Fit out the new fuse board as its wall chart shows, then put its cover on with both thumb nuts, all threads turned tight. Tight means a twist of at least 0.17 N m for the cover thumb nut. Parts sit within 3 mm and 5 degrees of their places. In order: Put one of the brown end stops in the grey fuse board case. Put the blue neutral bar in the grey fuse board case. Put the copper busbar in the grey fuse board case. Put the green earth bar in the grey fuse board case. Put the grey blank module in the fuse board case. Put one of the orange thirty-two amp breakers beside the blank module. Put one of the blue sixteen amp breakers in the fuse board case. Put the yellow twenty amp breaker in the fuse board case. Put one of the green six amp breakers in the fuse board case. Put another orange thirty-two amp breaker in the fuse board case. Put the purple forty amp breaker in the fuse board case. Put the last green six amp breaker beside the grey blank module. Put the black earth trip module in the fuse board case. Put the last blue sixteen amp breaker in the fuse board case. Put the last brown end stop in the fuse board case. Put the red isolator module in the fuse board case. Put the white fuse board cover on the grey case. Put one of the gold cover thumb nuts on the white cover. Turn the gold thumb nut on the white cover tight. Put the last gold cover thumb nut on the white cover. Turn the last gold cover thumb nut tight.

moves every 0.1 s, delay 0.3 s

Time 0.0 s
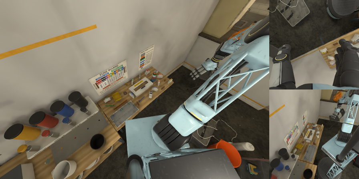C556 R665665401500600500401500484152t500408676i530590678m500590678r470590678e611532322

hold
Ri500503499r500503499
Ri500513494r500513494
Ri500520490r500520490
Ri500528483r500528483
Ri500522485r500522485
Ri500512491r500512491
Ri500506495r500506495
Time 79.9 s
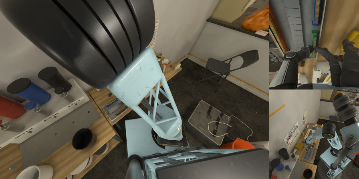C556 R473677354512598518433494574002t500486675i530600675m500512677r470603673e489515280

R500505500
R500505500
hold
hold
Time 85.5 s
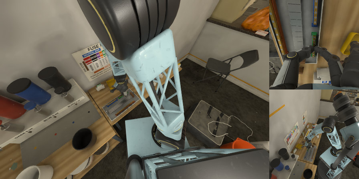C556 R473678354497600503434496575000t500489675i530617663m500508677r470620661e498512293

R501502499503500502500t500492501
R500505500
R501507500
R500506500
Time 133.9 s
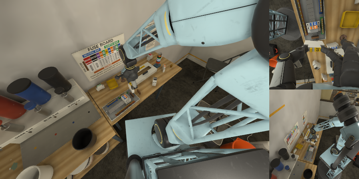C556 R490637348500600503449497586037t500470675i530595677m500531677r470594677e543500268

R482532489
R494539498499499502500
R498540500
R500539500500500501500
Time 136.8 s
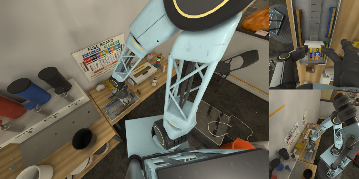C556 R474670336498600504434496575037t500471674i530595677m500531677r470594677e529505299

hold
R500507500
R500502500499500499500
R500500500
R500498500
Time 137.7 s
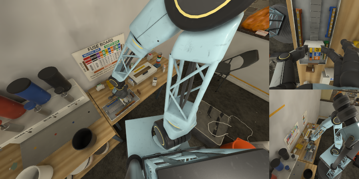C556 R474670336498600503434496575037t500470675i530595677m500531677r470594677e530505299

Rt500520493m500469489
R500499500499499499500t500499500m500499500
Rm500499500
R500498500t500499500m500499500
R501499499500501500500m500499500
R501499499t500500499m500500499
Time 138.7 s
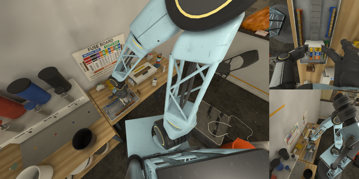C556 R475669336499600503434497575044t500468675i530595677m500535677r470594677e530505298

R468479522496526506500t500494500i500515489r500516489
R461487526496532507500i500513490r500513490
R457495528497535509500i500510492r500510492
R457498528498536509500i500505496
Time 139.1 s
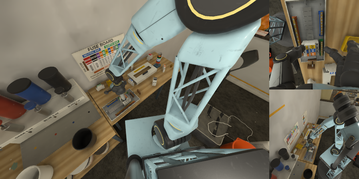C556 R469660340495600501448497585064t500457676i530612667m500544678r470612667e533503294

R458500527499536510500i500501499r500504496
R458501526501535510500i500503497
R462501524502532509500r500504496
R466500520503528507500r500503497
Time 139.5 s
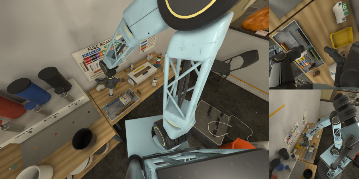C556 R451657351484599502496498600066t500455676i530622659m500544678r470621660e528506302

R469500519504525507500
R471501517504523506500e478505498
R473502516504522505500e478506499
R474502516505522505500r500503497e475507497
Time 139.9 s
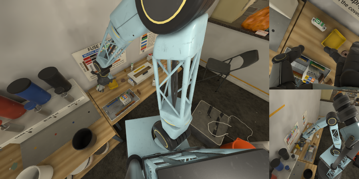C557 R435657361476596512540498592066t500455676i530622659m500544678r470621660e519509305

R474505515505521504500e470508495
R474508514505520504500e466510493
R477510513504518503500r500503497e466511492
R486511508503512502500e474509493
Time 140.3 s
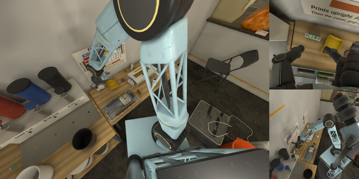C556 R424658368476594525567498574066t500455676i530622659m500544678r470620661e510511305

R494510504502506501500r500503497e483506495
R499507501502502501500r500503497e490503496
R499503500r500506494e495501497
hold
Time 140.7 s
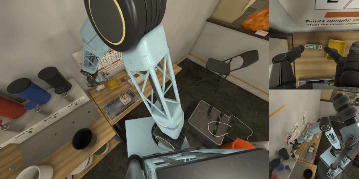C556 R416662372479592533581498558066t500455676i530622659m500544678r470618662e497515303

hold
R501500500
hold
hold
R501500500
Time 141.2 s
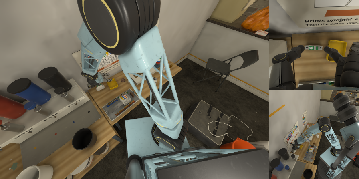C556 R416664373478591535582498557066t500455676i530622659m500544678r470619662e495516302

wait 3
R500507500t500502501i500503498m500497500
R500514500t500505501m500495500
R500517500t500505500m500495500
R500515500t500505500m500495500
R501510501t500506500m500494500
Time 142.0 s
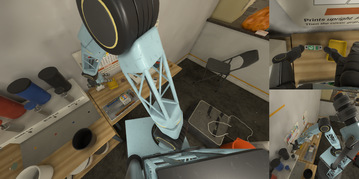C556 R416666373478591535582498557064t500455676i530623658m500543678r470619662e494517302

R500505501m500494500
Rt500505500m500494500
R500500500t500506500m500494500
Rt500506500m500494500
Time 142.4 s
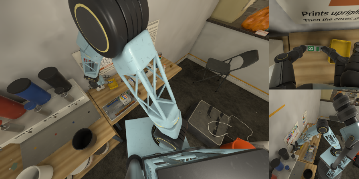C556 R416671373478591535582498557051t500462676i530625657m500536678r470619662e490519303

Rt500506500m500499500
Rt500514496i500497503m500478493r500504496
Rt500527489i500493506m500457480r500501499
Rt500538482i500493506m500442466r500497502
Ri500492506m500444467r500495504
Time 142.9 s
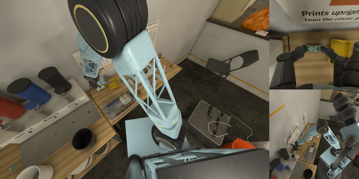C556 R416671373478591535582498557042t500467676i530625657m500532679r470619662e489520303

R500498500t500537483i500492506m500443467r500495504
R500492500i500492506r500497502
R501485499500499500500i500492505
R504480497500492500500i500492505r500498501
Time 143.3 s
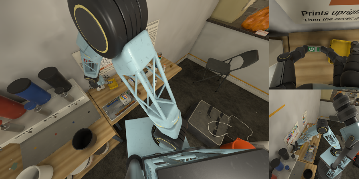C556 R416671373478591535582498557037t500470675i530617663m500530678r470612667e489520303

R506480495499485500500i500492505r500497502e531488508
R508480495499481500500i500492505r500496502e534489510
R507484495499480500500i500492504r500496502e532491511
R507490495500481500500e529494514
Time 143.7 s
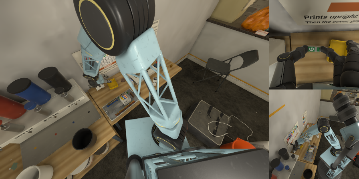C556 R416666372477591534579497561037t500470675i530607670m500530678r470609670e494517303

R507495495500482501500r500496502e526497517
R507495495499482501500i500497501r500495503e526498518
R507495495499482500500e525499517
R507496495499481500500e525500518
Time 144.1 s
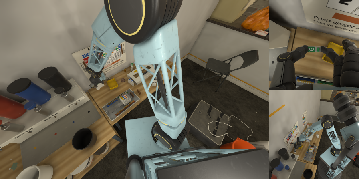C556 R419660370469591526560497580037t500470675i530598675m500530678r470604672e506513307

R507497495499480500500e524502519
R508497495499480501500e523502519
R507497495500480501500e522503518
R507498494500479500500e520504518
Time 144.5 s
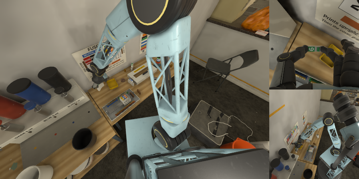C556 R421658368463591517537497593037t500470675i530595676m500530678r470600675e516513314

R508498494499476500500e519506518
R509498493499473501500e520507522
R510498493499470501500e522510526
R512500491499464500500e524515532
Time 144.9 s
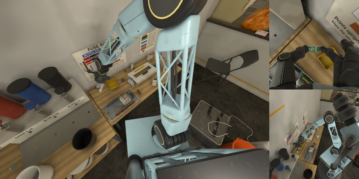C556 R424657365460591506509497600037t500470675i530595676m500530678r470599675e525514320

R513500489500458500500e523520536
R514500488500455500500
R514500488499455500500
R514501488499454500500
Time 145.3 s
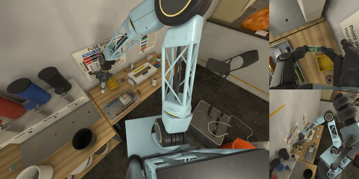C556 R428657361461591488466497594037t500470675i530595676m500530678r470599675e533517330

R514501488499454500500
R513501487500454499500
R513501486500454499500
R513501486500454499500
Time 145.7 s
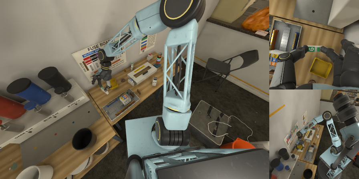C556 R435657356475591467416497555037t500470675i530595676m500530678r470599675e539526344

R513501486500454499500
R513501486500454499500
R513501485500454499500e484512510
R514500485501454499500e485509507
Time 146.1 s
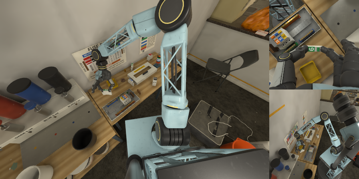C556 R441657350500591459400497492037t500470675i530595676m500530678r470599675e536533352

R514501485501454499500
R513500485501455499500
R514501485500455499500
R515500485500454500500
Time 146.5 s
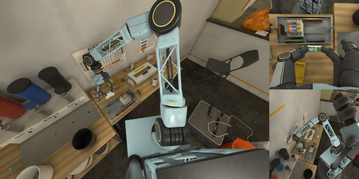C557 R447657345525591468426497433037t500470675i530595676m500530678r470599675e531538356

R515500485500454500500e498496495
R515499485501455500500e501495494
R516500486501455500500e505493494
R517500486500456500500e510491493
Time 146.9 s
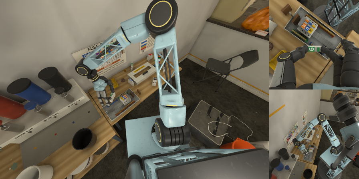C556 R453657339539591490482497402037t500470675i530595676m500530678r470599675e527538355

R519501487500459500500e514492495
R522511489500474500500e513497499
R524521493e508502504
R516524496e500507506
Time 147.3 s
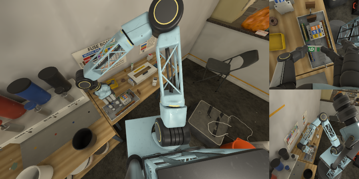C556 R460657334537591517545498411037t500470675i530595676m500530678r470599675e529535353

R506518499e495508507
R501510499
R500504500
hold
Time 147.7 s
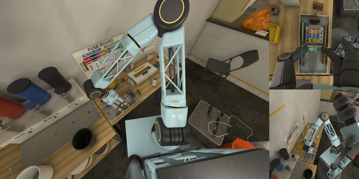C556 R468664331532591525565498424037t500470675i530595676m500530678r470599675e532535353

hold
R500500500
hold
hold
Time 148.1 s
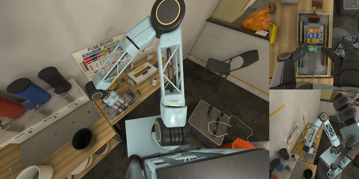C556 R468667331532591525564498424037t500470675i530595676m500530678r470599675e531536355

hold
R503500504
R506502508
R505503507
R502503503
hold
R500501500
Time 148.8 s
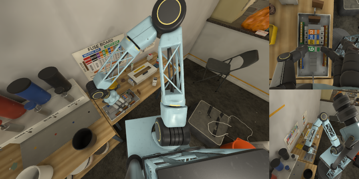C556 R469667333532591525564498423037t500470675i530595676m500530678r470599675e532536355

R501502499
hold
R501502499
R501503499
